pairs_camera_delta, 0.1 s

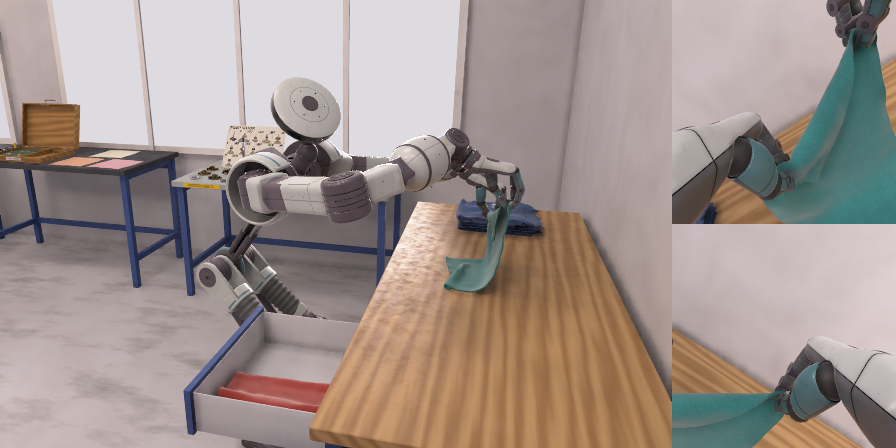R 533 -67 1707, 33 92 21, 91 -25 -33, 0, tips 22 47 154, 30 67 156, 5 63 154. L 550 -26 1948, 16 95 27, -95 7 29, 0, tips 23 -43 154, 31 -63 155, 7 -61 154. Base. Camera 1587, 0 -95 -31

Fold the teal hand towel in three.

R: position x=+25 y=+20 z=-1 rotation rx=+0.2 ry=-0.2 rz=+0.8 thumb thumb_x=+4 thumb_y=+38 thumb_z=-18 index index_x=-1 index_y=-28 index_z=-13 middle middle_x=+1 middle_y=-11 middle_z=-6 | L: position x=+21 y=+18 z=+0 rotation rx=+0.1 ry=-0.3 rz=+0.9 thumb thumb_x=+3 thumb_y=-40 thumb_z=-17 index index_x=-4 index_y=+25 index_z=-12 middle middle_x=+0 middle_y=+10 middle_z=-5 | base forward=+0 left=+0 turn_left=+0.0
